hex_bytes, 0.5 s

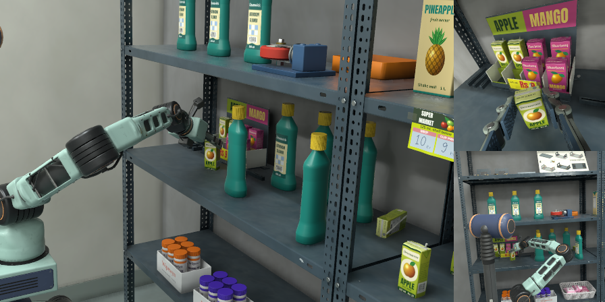R -39 439 1774, 41 46 79, 89 -1 -46, 46. Base. Camera 532, 1 25 97, 100 -3 0

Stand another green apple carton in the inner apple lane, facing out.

A586FF8636CB8398C0AED800800800
